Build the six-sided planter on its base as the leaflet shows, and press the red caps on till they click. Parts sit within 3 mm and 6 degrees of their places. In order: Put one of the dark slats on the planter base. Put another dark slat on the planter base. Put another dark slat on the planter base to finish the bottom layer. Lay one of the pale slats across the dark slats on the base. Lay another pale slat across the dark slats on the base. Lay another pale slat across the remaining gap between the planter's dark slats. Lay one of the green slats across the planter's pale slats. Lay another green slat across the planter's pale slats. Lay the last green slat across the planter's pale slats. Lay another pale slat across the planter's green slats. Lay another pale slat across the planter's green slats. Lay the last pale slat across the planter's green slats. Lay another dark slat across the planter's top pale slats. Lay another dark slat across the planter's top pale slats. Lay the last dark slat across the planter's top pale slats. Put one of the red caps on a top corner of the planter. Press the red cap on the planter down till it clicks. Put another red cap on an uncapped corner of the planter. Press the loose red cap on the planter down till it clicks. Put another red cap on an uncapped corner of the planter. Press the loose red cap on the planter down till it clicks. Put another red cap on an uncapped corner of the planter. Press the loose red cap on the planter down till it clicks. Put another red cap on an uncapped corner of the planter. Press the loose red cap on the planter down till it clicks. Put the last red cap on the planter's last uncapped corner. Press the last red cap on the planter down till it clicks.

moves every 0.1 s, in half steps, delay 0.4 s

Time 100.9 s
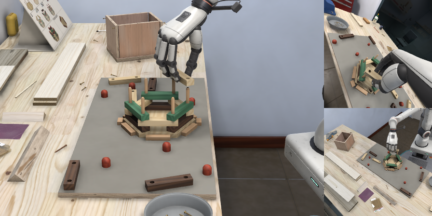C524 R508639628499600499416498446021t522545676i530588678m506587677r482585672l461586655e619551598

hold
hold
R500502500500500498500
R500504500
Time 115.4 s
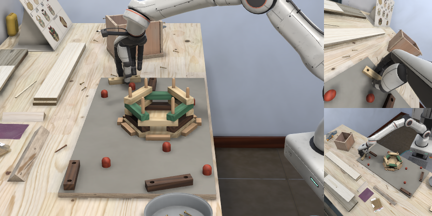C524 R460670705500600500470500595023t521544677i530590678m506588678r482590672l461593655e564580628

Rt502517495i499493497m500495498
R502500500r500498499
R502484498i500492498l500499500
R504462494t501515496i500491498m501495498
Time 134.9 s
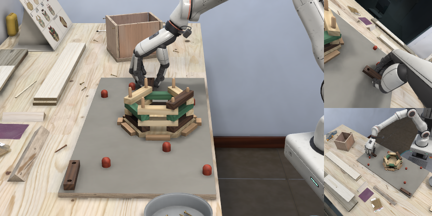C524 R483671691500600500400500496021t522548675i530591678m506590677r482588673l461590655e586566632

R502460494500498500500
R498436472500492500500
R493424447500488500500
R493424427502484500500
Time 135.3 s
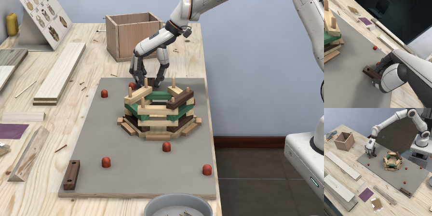C524 R483670691500600500400500497021t522547675i529590678m506589677r483588672l461589655e586566632

R491428415500482500500
R490434409498482500500
R490440407498482500500
R488442405498480500500
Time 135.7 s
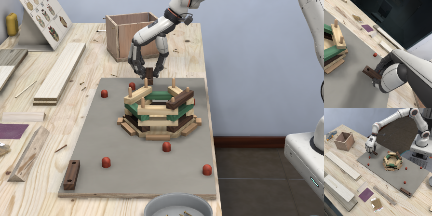C524 R482655681499600500401499488021t522547675i529590678m506589677r482588672l461589655e590562625

R488446405498480498500
R488450403498480498500
R488454401498480500500
R488458399498480500500
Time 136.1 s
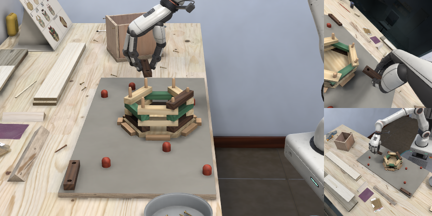C524 R480642661499600501403499474021t522547675i529590678m506589677r482588672l461589655e594557616

R489464397498480500500t500513496i500490497r500499500l500499500
R487474395498482500500
R488488399498482500500
R490510411498484502500
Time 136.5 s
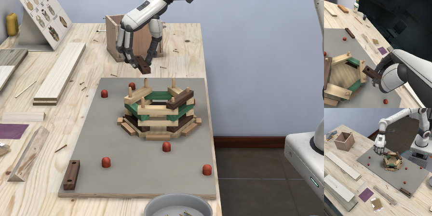C524 R477631637500600501409500458021t522547675i529590678m506589677r482588672l461589655e597555610

R492528431498488502500
R497538460
R501538484
R502524496
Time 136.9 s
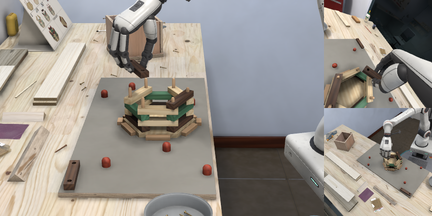C524 R475630618500600501414500448021t522547675i530590678m506589677r482588672l461588655e598555606

R502514500
R500506500
R502506500
hold
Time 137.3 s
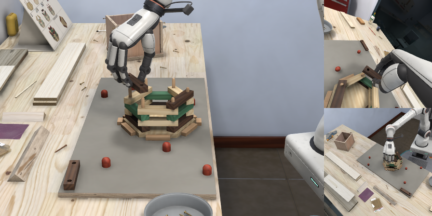C524 R474637612500600500416500446021t522547675i530590678m506589677r482588672l461588655e597555605

R502500500
hold
hold
hold
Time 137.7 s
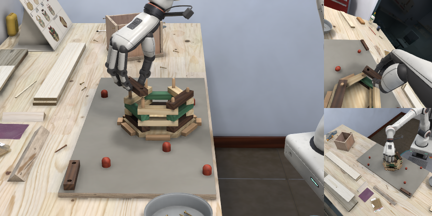C524 R474639612499600500416499446021t522547675i530590678m506589677r482588672l461588655e597555605

R504502504498500500500
R506504506498502498500
R506508504498502498500
R504510500
R502512500
R500514500
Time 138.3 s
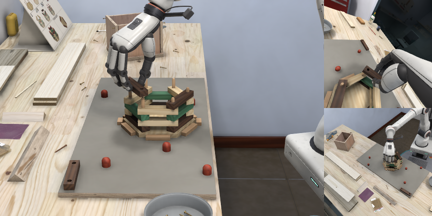C524 R474640613500600499415499447021t522547675i530590678m506589677r482588672l461588655e596555605

R502524500
R502532500
R502526500
R502516500
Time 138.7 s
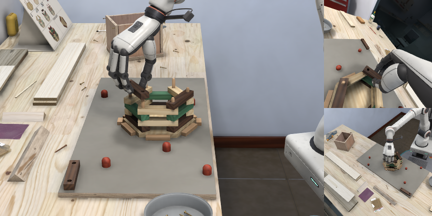C524 R475642613500600499415499447021t522547675i530590678m506589677r482588672l461588655e596555606

R502508500
R502504500
hold
hold
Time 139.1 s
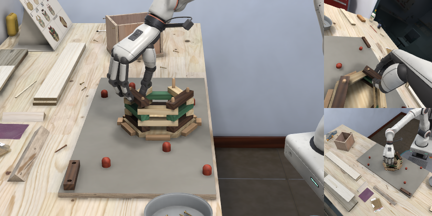C524 R475648613500600498415500447021t522547675i530590678m506589677r482588672l461588655e594556606

Rt500507498i500495499m500498499r500499500
Rt501500500i500499500m500499500r500499500
Rt500499500i500501500m500501500r500501500l500501500
R502498498t500499500i500502500m500502500r500502500l500502500
R502494498t500498500i500502500m500503500r500503500l500503500
R502486500t500498500i500503500m500503500r500504500l500504500
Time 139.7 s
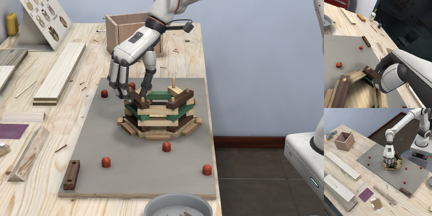C524 R475649613500600499415499447023t522545676i530591678m506590677r482588673l461588655e594556606

R500472500t499493500i500505500m500505500r500508500l500509500
R498462496t499493501i500504500l500510500
R487460477500506500500
R475466454500510500500t500497501m500501501
R462484433500514500500
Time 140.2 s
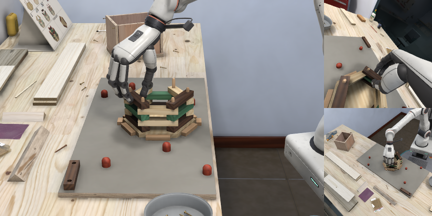C524 R475646613500600499415499447031t522542676i530595678m506594677r482594673l461594655e595555606

R455504421502516500500m500501500
R453514417502516502500
R453516415500516504500
R453518415500516502500
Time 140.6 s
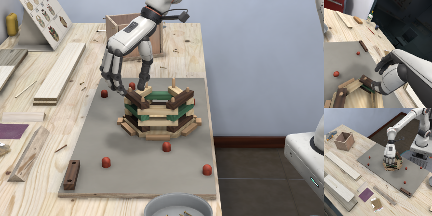C524 R469640604501600498412500453039t521536677i530597678m506597678r482598673l461601655e595555603

R453520417500516502500
R455522419500516504500
R455526419500518504500
R455528419500516504500
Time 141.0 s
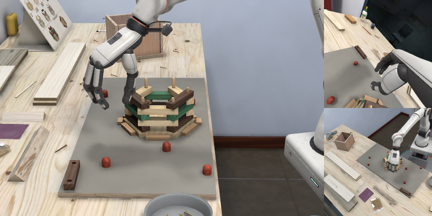C524 R459644585501600499407501464040t521536677i530597678m506597678r482598673l461601655e588558599

R455530419500516504500
R455532419500516502500
R457534425500514502500
R462534435500510504500
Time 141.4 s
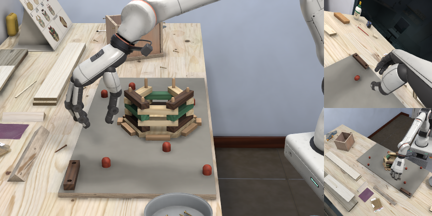C524 R448649567501600500403501477040t521536677i530597678m506597678r482598673l461601655e579562592

R471534448500508504500
R482530465500506502500
R489528479
R494520494
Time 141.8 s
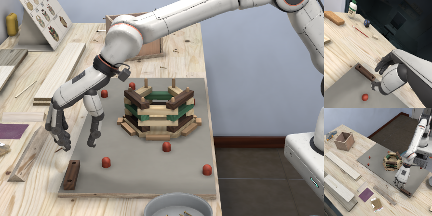C524 R439657551501600500401501488040t521536677i530597678m506597678r482598673l461601655e569570585

R500514500
R502506502
R502502502
hold
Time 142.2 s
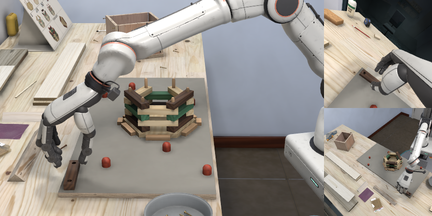C524 R436663545501600500400501490040t521536677i530597678m506597678r482598673l461601655e564574581

hold
hold
hold
hold
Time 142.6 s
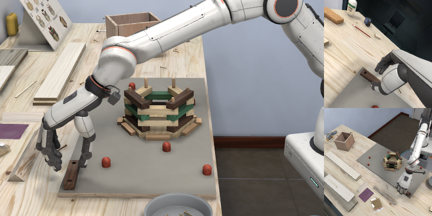C524 R436664545500600500400500490040t521536677i530597678m506597678r482598673l461601655e564574581

R502498504
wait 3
R502516500500502502500t500506500i500494500m500495500r500494500l500494500
R502532500i500489500m500489500r500489500l500489500
R504532502500502500500t500506500i500495500r500495500l501494500
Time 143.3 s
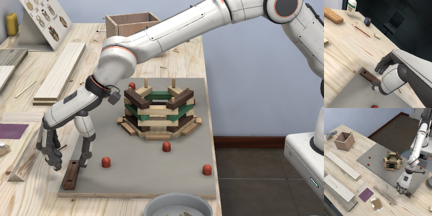C524 R436664546500600500400500490040t521536677i530597678m506597678r482598673l461601655e564574582

R502518502t500505500i500495500m500495500r500495500l501495500
R502508500t500505499m500501500r500494500l500494500
Rt501510497i500494498m500500499
Rt502516495i499492497m500498499
